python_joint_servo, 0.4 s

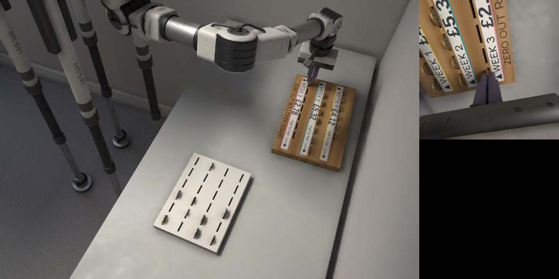R joints 13 100 -106 92 -80 74 155, 715 282 49, 0 0 -100, -98 -18 0, 2. Torso joints 608. Base. Camera 897 -682 978, -30 51 -81, 86 51 0
arm.servo_j([0.228, 1.754, -1.846, 1.597, -1.388, 1.291, 2.707])
arm.gripper.move(0.002)
torso.move(0.608)
base.move(0.000, 0.000, 0.000)

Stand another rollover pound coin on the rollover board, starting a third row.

arm.servo_j([0.223, 1.739, -1.860, 1.594, -1.402, 1.277, 2.711])
arm.gripper.move(0.000)
